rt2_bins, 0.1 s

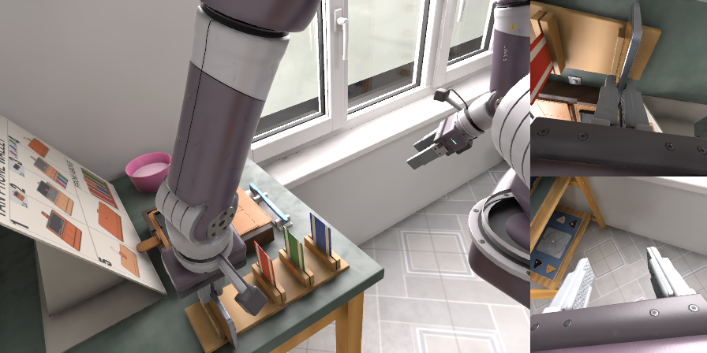R 461 -158 -9, 62 33 -71, 48 -88 1, 69. L 338 454 71, 35 0 -94, 1 100 0, 10. Base. Camera -34 528 499, 74 -38 -56, -53 -84 -12

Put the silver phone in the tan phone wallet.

0 128 128 128 128 128 128 66 128 128 128 128 128 128 255 128 128 128
